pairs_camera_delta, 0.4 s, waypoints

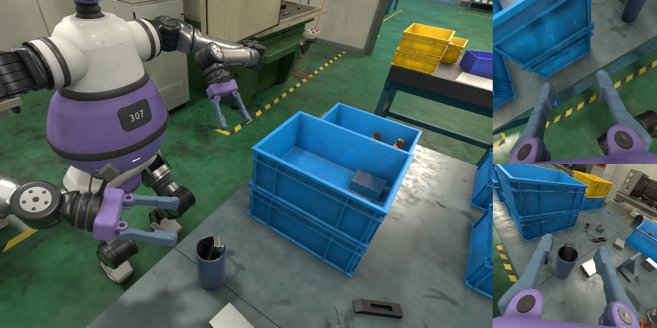R -145 106 545, 93 17 32, 14 64 -76, 70. L -35 -130 884, 37 93 3, -81 34 -49, 70. Camera 669, 6 -77 -64

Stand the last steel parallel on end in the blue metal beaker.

done
